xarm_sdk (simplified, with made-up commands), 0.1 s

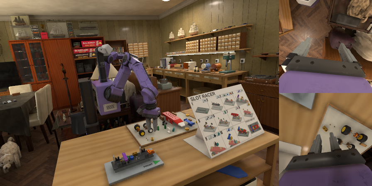R 183 -625 81, -1 -1 -100, -56 83 0, 29. L 418 404 288, 0 0 -100, 0 100 0, 94. Base. Camera -164 -1340 492, 36 90 -24, 91 -39 -9
right.set_servo_cartesian([182.9, -624.9, 81.2, -179.9, -0.4, -146.2])
right.set_gripper_position(262)
left.set_servo_cartesian([417.7, 403.5, 288.0, 180.0, 0.0, 180.0])
left.set_gripper_position(850)
base.move(0.0, 0.0, 0.0)

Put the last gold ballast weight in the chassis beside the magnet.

right.set_servo_cartesian([193.5, -617.3, 72.1, -179.9, -0.4, -143.7])
left.set_servo_cartesian([417.5, 403.9, 287.9, 180.0, 0.0, 180.0])
base.move(-0.2, 0.0, 0.0)
